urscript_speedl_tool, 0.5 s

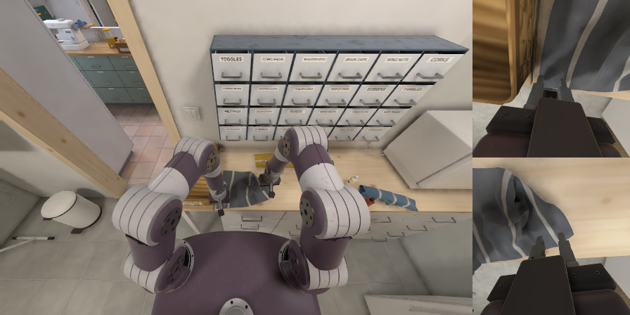R 161 763 401, 1 99 11, 99 -2 11, 30. L -80 804 329, 0 100 6, 100 0 -1, 30. Base. Head 0 52. Camera 831, 0 78 62, 100 0 0

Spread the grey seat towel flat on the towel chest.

speedl(in_tool([-0.017, 0.011, -0.002, 0.00, 0.00, -0.01]), a=5) # right
rq_move(175) # right
speedl(in_tool([0.000, -0.001, 0.001, 0.00, 0.00, 0.00]), a=5) # left
rq_move(174) # left
set_base([0.000, 0.000, 0.000])
set_head([0.00, 0.00])
